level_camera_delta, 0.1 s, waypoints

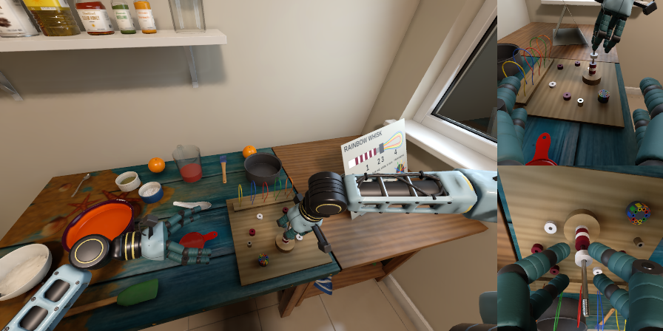R 133 492 296, -9 97 24, -94 0 -34, 16, tips 19 -17 131, 19 15 131, -19 22 131, -19 -20 131. L -128 451 258, 90 26 35, 36 0 -93, 112, tips 19 66 131, 19 -66 131, -19 -66 131, -19 66 131. Base. Camera 1388, 0 65 76, 100 0 0

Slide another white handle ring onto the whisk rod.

R504461506495507499519t500491499i500511499m500505500r500493500 L500500500m500500500r500500500 B500500500
